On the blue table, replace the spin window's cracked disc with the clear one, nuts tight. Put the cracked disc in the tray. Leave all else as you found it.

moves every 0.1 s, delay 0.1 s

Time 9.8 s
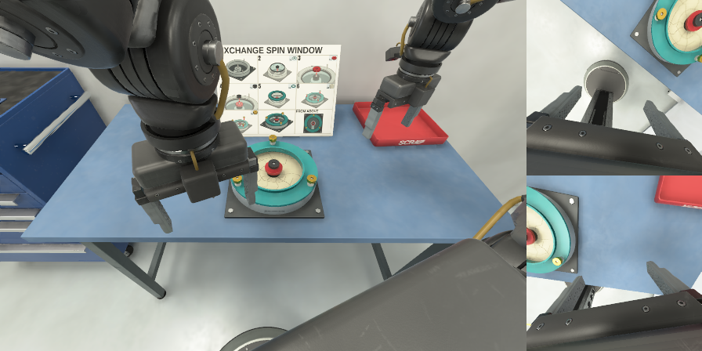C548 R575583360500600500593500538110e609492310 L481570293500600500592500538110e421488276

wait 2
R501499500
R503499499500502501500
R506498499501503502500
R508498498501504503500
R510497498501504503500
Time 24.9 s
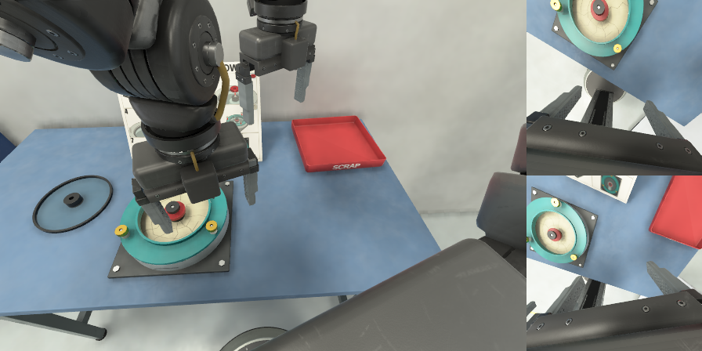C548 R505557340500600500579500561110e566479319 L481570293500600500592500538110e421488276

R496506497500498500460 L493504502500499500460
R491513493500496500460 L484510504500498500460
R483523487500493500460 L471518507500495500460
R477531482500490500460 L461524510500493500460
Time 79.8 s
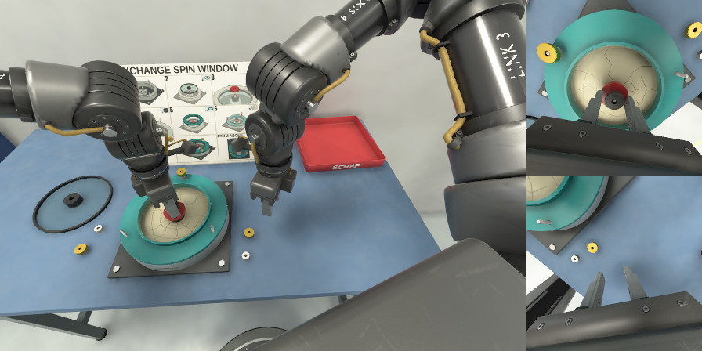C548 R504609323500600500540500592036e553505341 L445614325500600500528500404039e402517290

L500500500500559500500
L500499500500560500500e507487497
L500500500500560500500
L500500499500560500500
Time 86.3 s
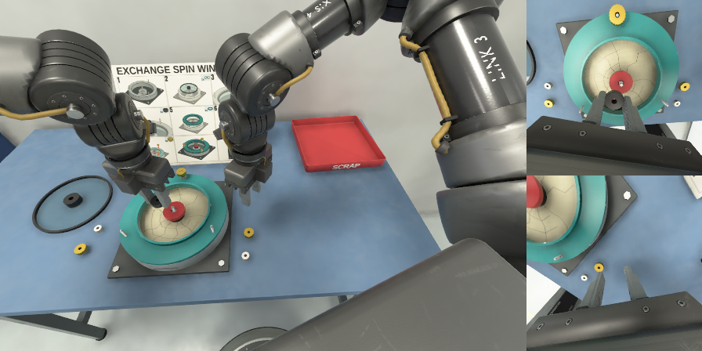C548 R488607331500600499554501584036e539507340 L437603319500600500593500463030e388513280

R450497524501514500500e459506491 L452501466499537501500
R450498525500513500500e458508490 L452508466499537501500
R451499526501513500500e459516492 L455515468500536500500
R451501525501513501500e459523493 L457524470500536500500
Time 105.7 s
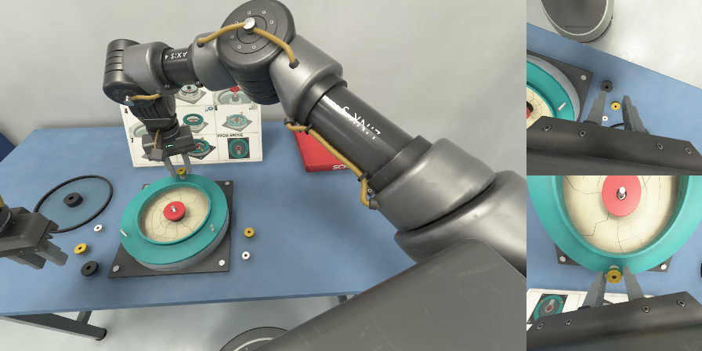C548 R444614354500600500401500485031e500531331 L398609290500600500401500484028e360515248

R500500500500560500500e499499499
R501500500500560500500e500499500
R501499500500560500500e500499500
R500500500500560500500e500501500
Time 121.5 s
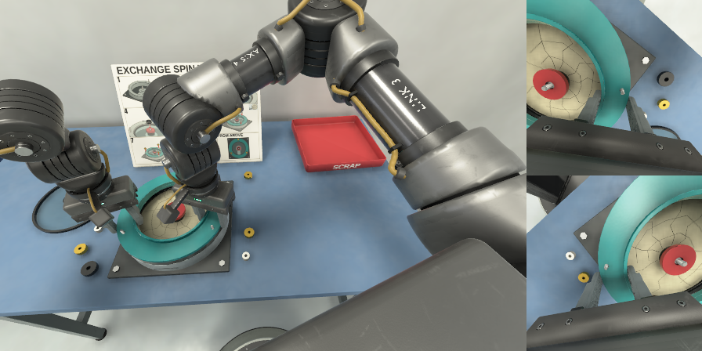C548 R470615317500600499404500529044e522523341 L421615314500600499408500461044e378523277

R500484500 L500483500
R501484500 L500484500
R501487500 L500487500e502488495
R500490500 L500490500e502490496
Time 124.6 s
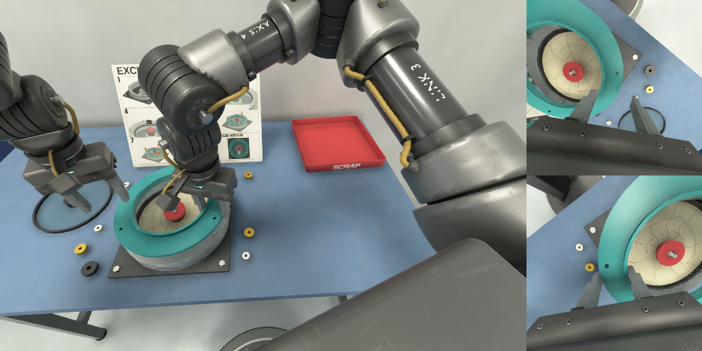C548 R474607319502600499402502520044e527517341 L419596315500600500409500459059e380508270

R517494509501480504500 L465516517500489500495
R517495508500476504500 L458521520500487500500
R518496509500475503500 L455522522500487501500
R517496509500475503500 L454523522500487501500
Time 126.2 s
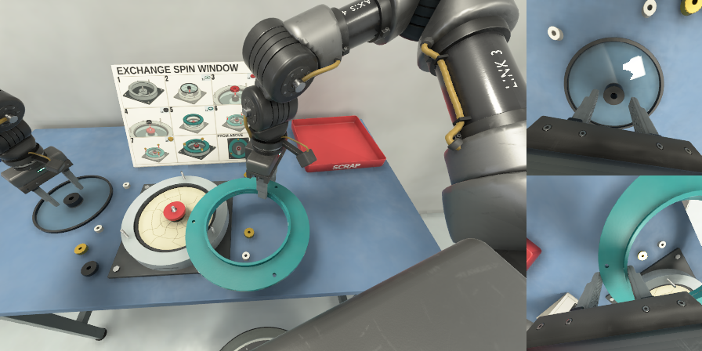C548 R504605333500600499469499405045e561513345 L366624341500600500449500414054e379537282

R519497508498474501500e519500497
R519498508498474500500e519499497
R518499508498475501500e519501497
R518500508498476501500
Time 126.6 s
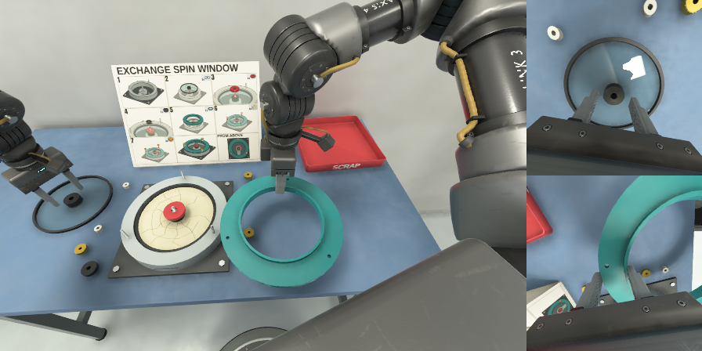C548 R511605337500600499507499400045e569513344 L366624341500600500449500414054e379537282

R518501508498477500500
R518502507498481500500
R517503506498485499500 L500500500
R515505505498490499500
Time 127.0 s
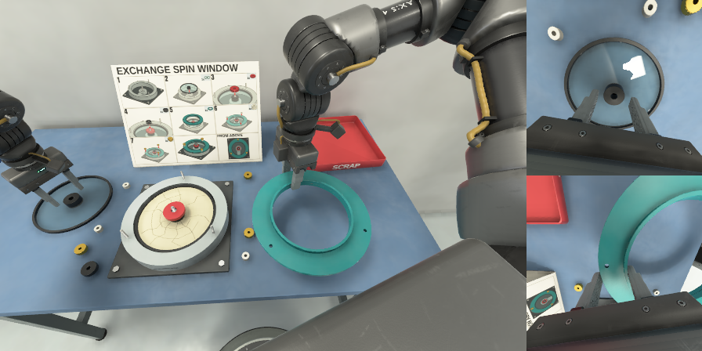C548 R519606341499600500539500408045e577515344 L366624341500600500449500414054e379537282

R511507504498494499500
R506511502498497499500
R502515500
R500520498
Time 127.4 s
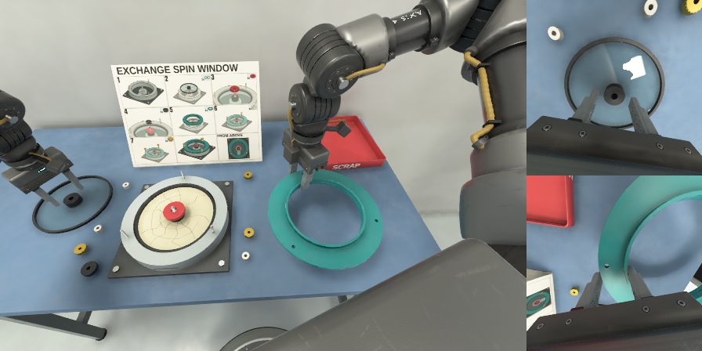C548 R522610342499600500547501412045e579519345 L366624341500600500449500414054e379537282

R500523498e489515507
R501525498e489516507
R501523499e490516506
R501521499e493515505
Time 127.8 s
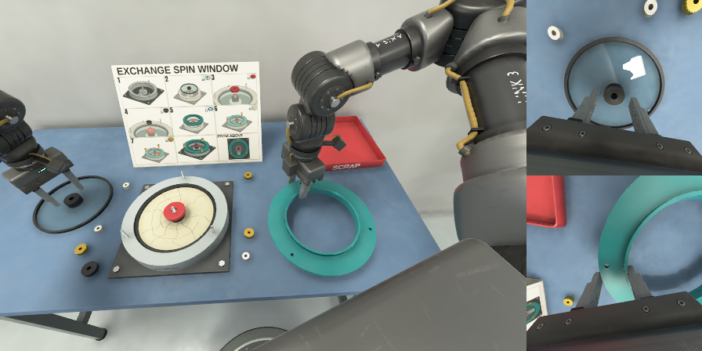C548 R522621342499600500547501412045e577526348 L366625341500600500449500414054e379537282

R500517498e493513504
R500513498e494510503
R501510498e495508502
R501507499e495506501
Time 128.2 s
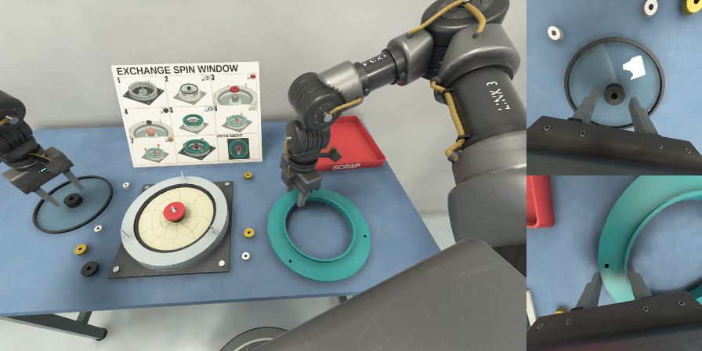C548 R522629342499600500547500412045e576531349 L366625341500600500449500414054e379537282

R500505499e496504501
R500503500500500500500
R500502500
R500500500502500501500
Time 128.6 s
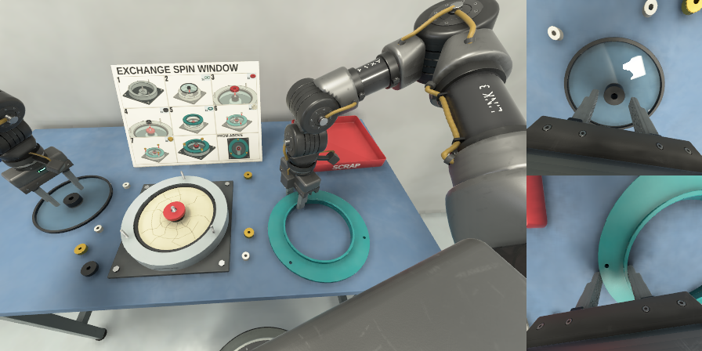C548 R523631342500600498547498412045e575532350 L366624341500600500449500414054e380537282

hold
hold
R500501500502500500512
L499502500
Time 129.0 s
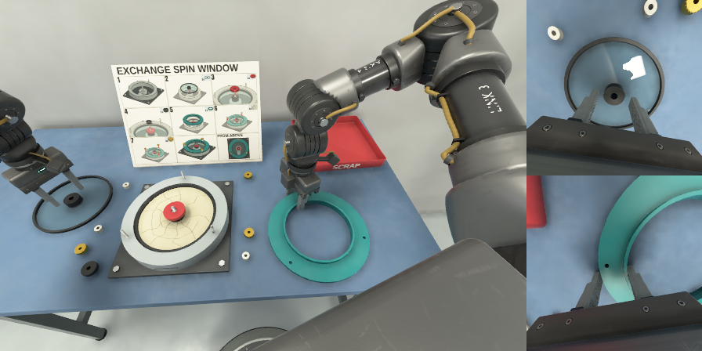C548 R522631342500600499547499412044e575532350 L366624341500600500449500414054e379537282

L499507500
L499511500
L500512500
R500498500 L500510500500499500460
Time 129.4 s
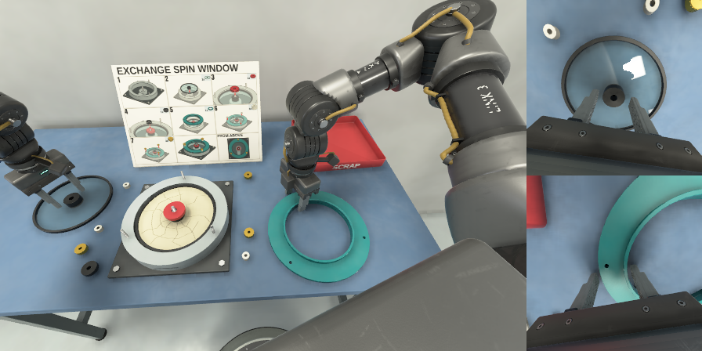C548 R522632342500600500547500412057e575532350 L366627341500600500449500414054e379539283

R500492500 L500506500500499500460
R499483499500500500508 L500502500500500500460
R494473498500501500500 L500500500500501500460
R487467497500503500500 L500500499500500500490
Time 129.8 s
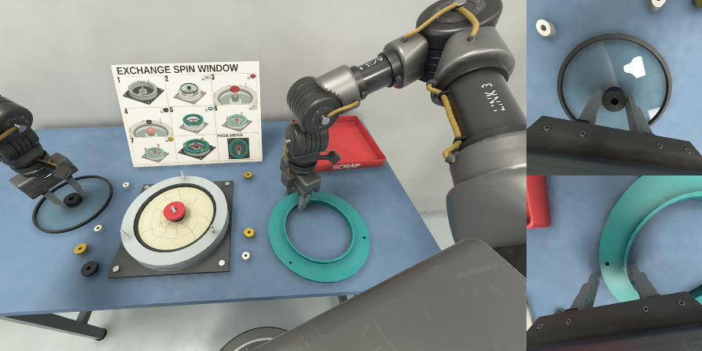C548 R522627342500600500547500412057e575528349 L366630341500600500450500414039e380541283

R472466494500506500500 L500500499500500500490
R459470490500509500500e463476497 L500500500500500500490
R449475488500512500500e450478496
R446481487500513500500 L499500500
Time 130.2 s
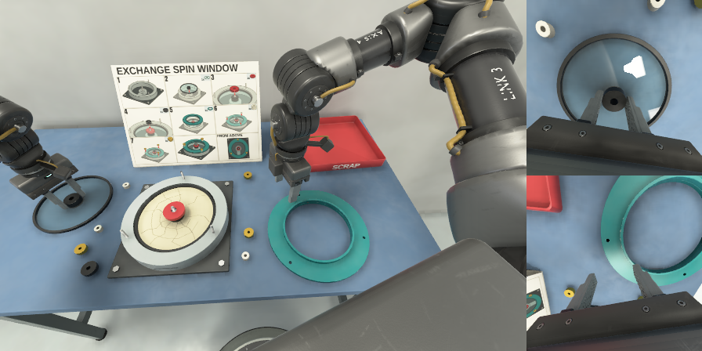C548 R509614339500600501538501407065e562519347 L366630342500600500449500414039e380541283

R444485487499513500500
R443488487499513500500
R441491487500513500500
R441493486500513500500
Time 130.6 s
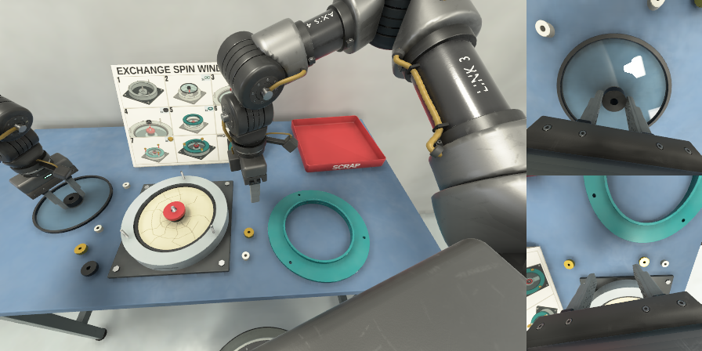C548 R487608334500600500520500402065e539516344 L366630341500600500449500414039e380540283

R442495486500513500500e446499483
R443497486500513501500
R445500487501513501500
R448503488501513501500
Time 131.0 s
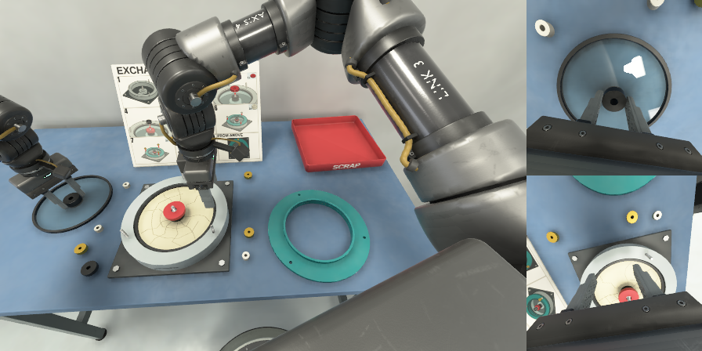C548 R463606329500600500501500400065e518517337 L366629341500600500449500414039e380540283

R456507490500511500500
R465510492500509500500
R479515496
R491519498500502501500
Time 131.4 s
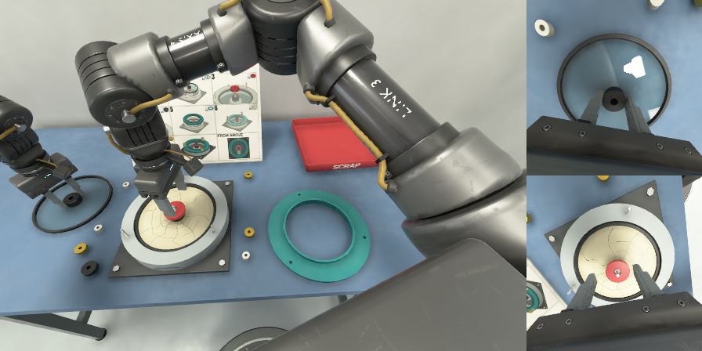C548 R446609325501600500486500401065e504522331 L366629341500600500449500414039e380540283

R498519500
R500515501
R500510500
R500507500
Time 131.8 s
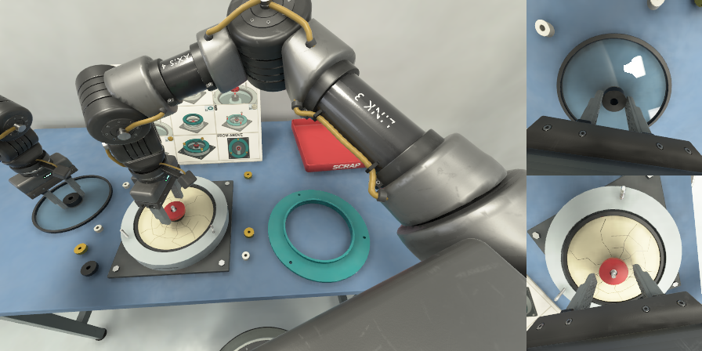C548 R445616325500600500486500401065e502526331 L366629341500600500449500414039e380540283

hold
hold
hold
R500500500500500500460
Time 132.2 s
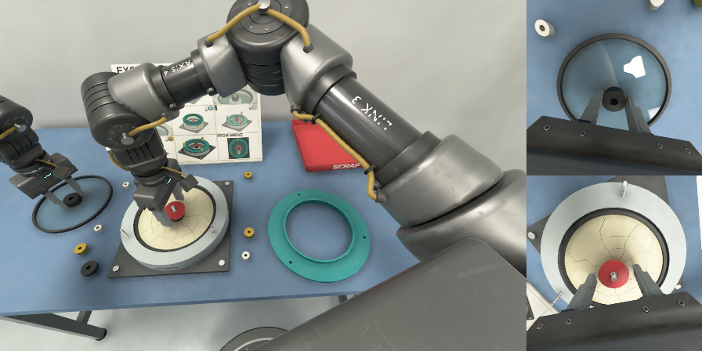C548 R445618325500600500486500401065e503527332 L366629341500600500449500414039e380540283

R500500500500500500460
R501500500500500500460
R501500500500500500460
R500500500500500500490
R500500499500500500490
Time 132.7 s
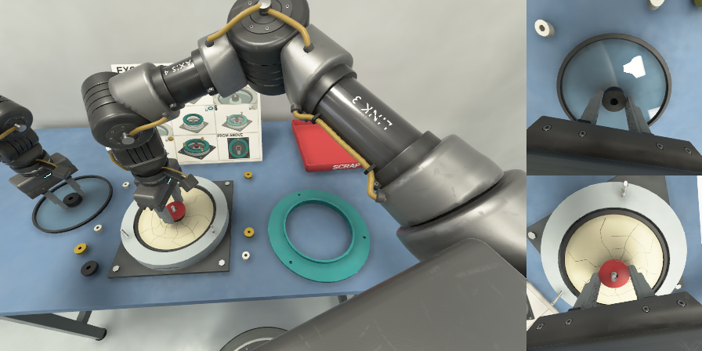C548 R445618325500600500486500401050e503527332 L366629341500600500449500414039e380540283

R500500499500500500490
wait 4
R501493500 L500491500500499500500
R501485500 L500482500500495500500
R501478500 L501467500500485500500
R503477500501501500500 L502456499500476500500
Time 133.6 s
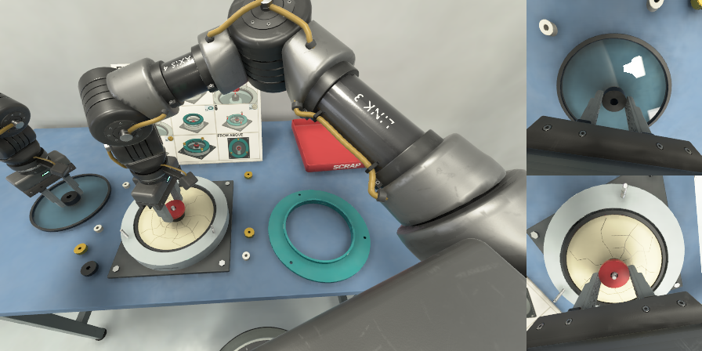C548 R445614325500600500486500401050e504524331 L366625341500600499454500411039e380537283

R514478505501504500500 L501455500501470501500
R526481511500508500500e525483510 L500462500500468501500
R539485519499512500500e538479515 L500473500500471500500e506485500
R548490523499514500500e545482518 L502481501500477499500e505487500
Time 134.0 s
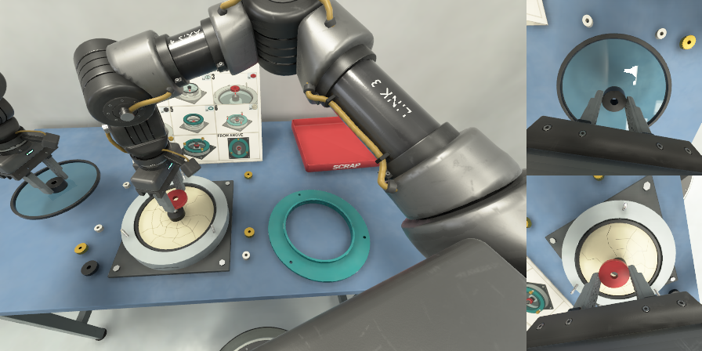C548 R452606328500600500478500402050e513517334 L366609342500600500494500400039e382530282

R555496524500515500500 L501490500500486500500e503492500
R554501523500515500500 Le502496500
R554507524500516499500
R552511524500516499500
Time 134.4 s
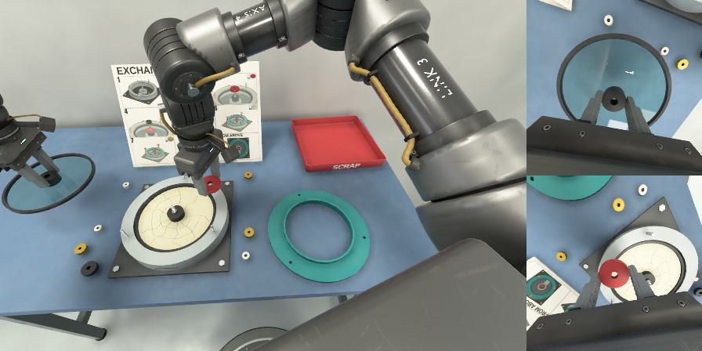C548 R473605337499600500458500409050e534515343 L366606342500600500511500401039e382528282

R551519523500516499500
R547526521500515500500 L501498499500500500500
R538533516500514500500
R528537512500513500500e521525510
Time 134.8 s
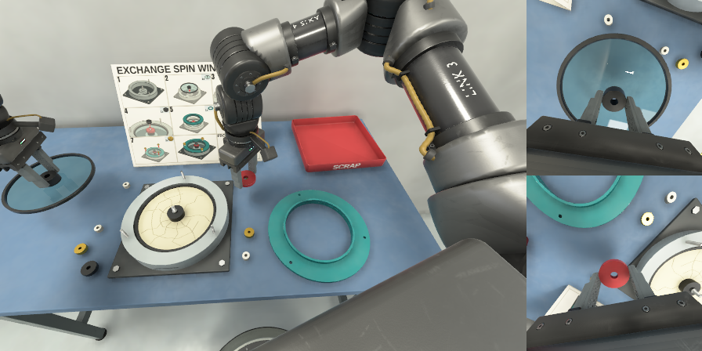C548 R493613347500600500439500420050e551523349 L366606341500600500511500401039e382528282

R515535506500509500500e507522507
R506530502500505500500
R501522500
R500516500
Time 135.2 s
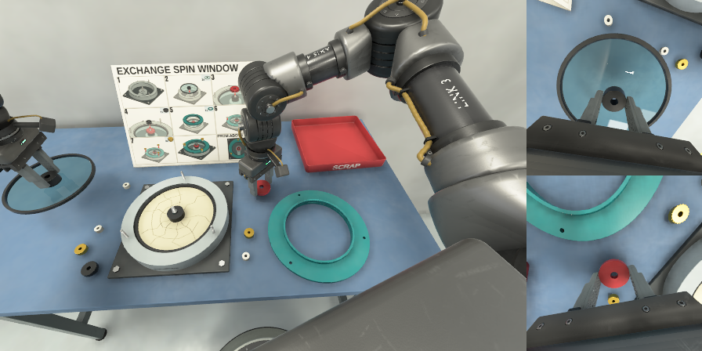C548 R499627349500600499431500428050e553532351 L366607341500600500511500401039e382528282

R500510500501500500500
R500506499
R500503499 L500498500
hold
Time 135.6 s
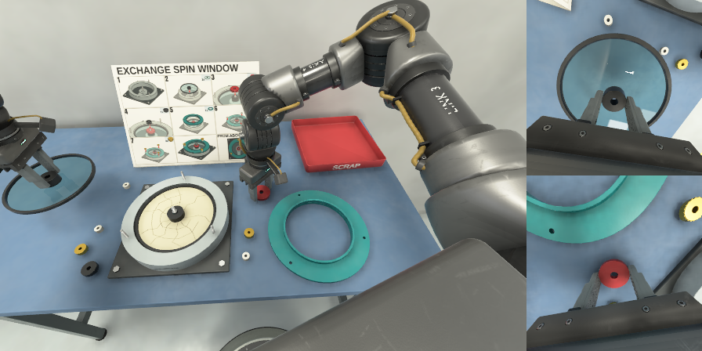C548 R498631349500600500431500428050e552534352 L366607341500600500511500401039e382528282

hold
R501501500500500500512
hold
hold
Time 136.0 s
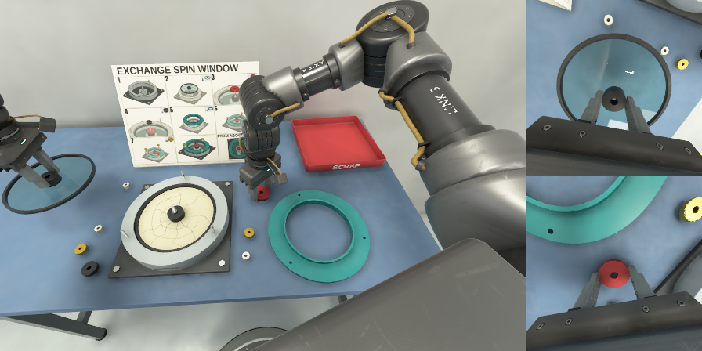C548 R499632349500600500431500428058e553534352 L366607342500600500511500401039e382528282

hold
R500498499
R500491499
R500482499
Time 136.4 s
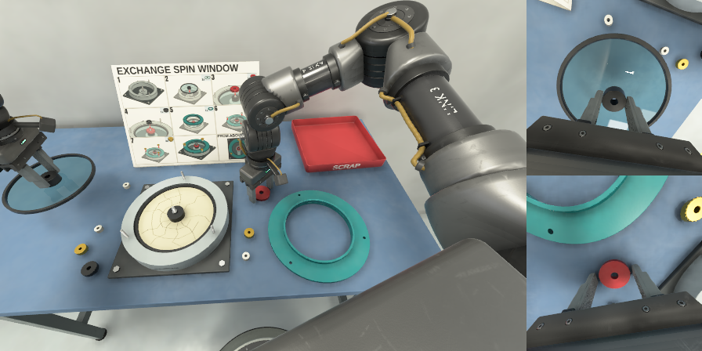C548 R498631349500600500431500428062e553533351 L366607341500600500511500401039e382528282

R497469498
R491460495
R478456490
R467460485500500500492
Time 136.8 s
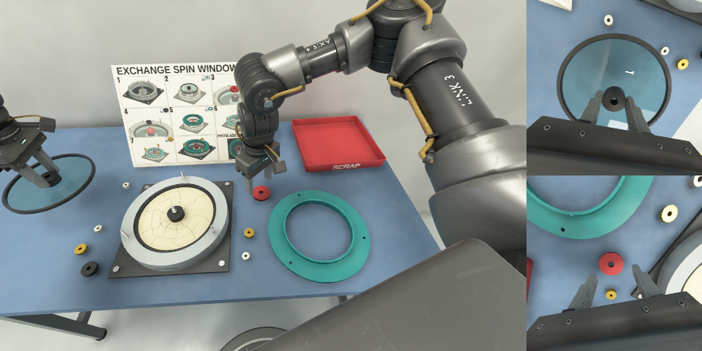C548 R494616347500600500431500428062e551524349 L366607341500600500511500401039e382528282

R457468480e461477486
R452476477e454481484
R449485476
R447490475
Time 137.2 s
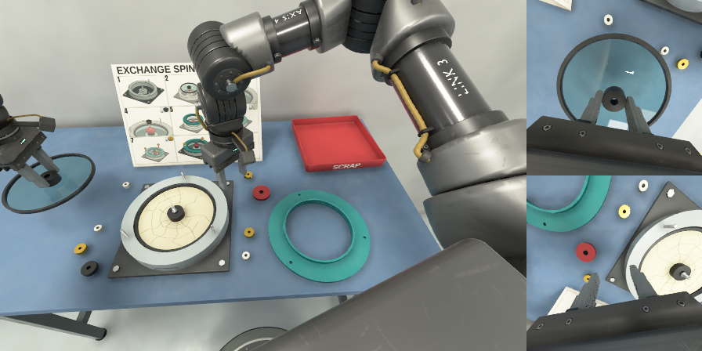C548 R476606339500600500431500428054e534516343 L366606342500600500511500401039e383528282

R447496475
R447501475
R452506478
R459509480
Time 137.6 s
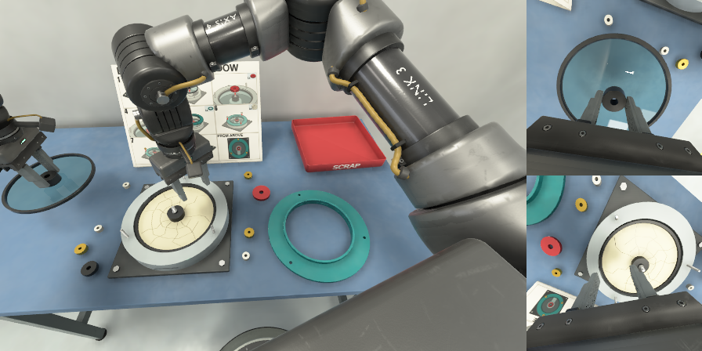C548 R455606329500600500431500428054e513518335 L366606342500600500511500401039e383528282

R470514486500501500500
R481518491
R491523496
R497525499
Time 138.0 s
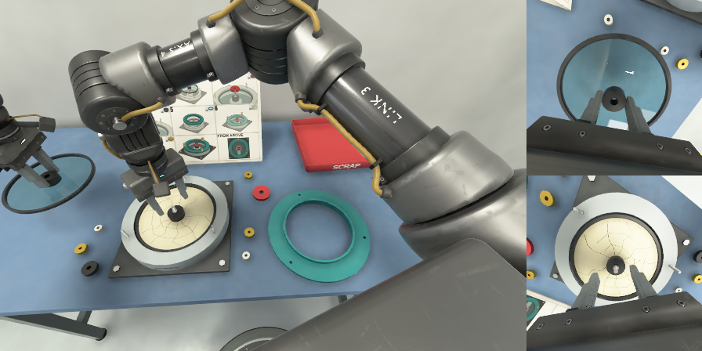C548 R445613325501600500430501429054e503524331 L366606342500600500511500401039e383528282

R500522499
R501516500
R501510500
R501507500
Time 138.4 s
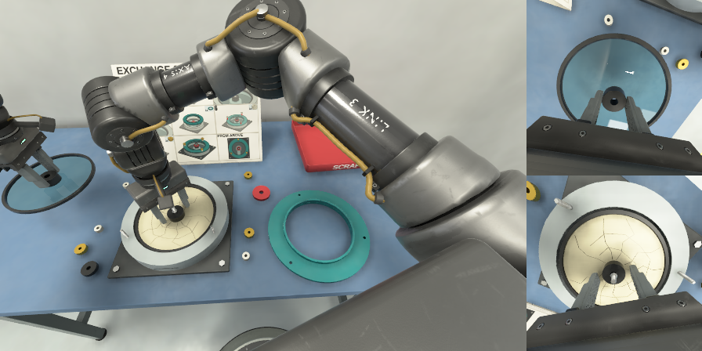C548 R445620325501600500430500429054e502529332 L366606342500600500511500401039e383528282

hold
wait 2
R500500499500500500460
R500500499500500500460
R501500500500500500460
